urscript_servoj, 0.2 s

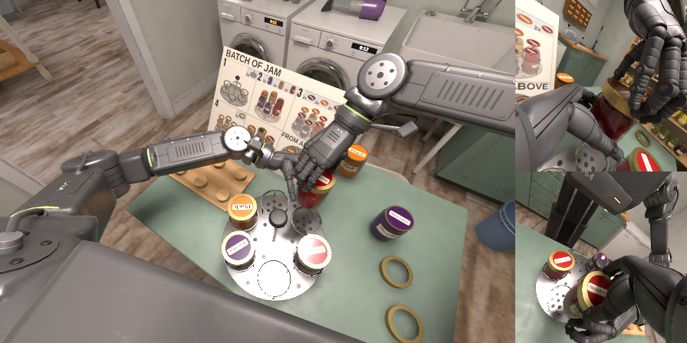R joints 99 28 -102 98 134 -75 -84, 402 -26 218, -1 0 -100, -81 59 0, 65, tips 13 3 105, 18 80 106, 4 81 105, -10 77 102, -23 75 92. L joints 45 43 -66 103 124 -40 4, 408 -14 159, -61 -71 -34, -76 65 0, 81, tips 12 11 103, 18 -85 105, 3 -89 106, -11 -90 102, -23 -88 86. Torso joints 789. Base. Camera 124 22 598, 54 17 -82, 30 -95 0
servoj([1.7252, 0.4888, -1.7813, 1.7051, 2.3408, -1.3030, -1.4609]) # right
rq_move(48) # right
set_thumb([0.013, 0.003, 0.105]) # right
set_index([0.018, 0.080, 0.106]) # right
set_middle([0.004, 0.081, 0.105]) # right
set_ring([-0.010, 0.077, 0.102]) # right
set_little([-0.023, 0.075, 0.092]) # right
servoj([0.7867, 0.7432, -1.1606, 1.7980, 2.1722, -0.6895, 0.0712]) # left
rq_move(0) # left
set_thumb([0.012, 0.011, 0.103]) # left
set_index([0.018, -0.085, 0.105]) # left
set_middle([0.003, -0.089, 0.106]) # left
set_ring([-0.011, -0.090, 0.102]) # left
set_little([-0.023, -0.088, 0.086]) # left
set_torso([0.789])
set_base([0.000, 0.000, 0.0000])

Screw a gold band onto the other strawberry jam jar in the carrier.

servoj([1.7269, 0.4851, -1.7797, 1.6996, 2.3446, -1.3118, -1.4677]) # right
rq_move(96) # right
set_thumb([0.015, 0.047, 0.094]) # right
set_index([0.017, 0.054, 0.105]) # right
set_middle([0.004, 0.065, 0.105]) # right
set_ring([-0.009, 0.068, 0.102]) # right
set_little([-0.023, 0.076, 0.091]) # right
servoj([0.7862, 0.7423, -1.1631, 1.8025, 2.1706, -0.6854, 0.0759]) # left
set_index([0.018, -0.089, 0.104]) # left
set_little([-0.024, -0.088, 0.086]) # left
set_base([0.000, 0.000, 0.0001])
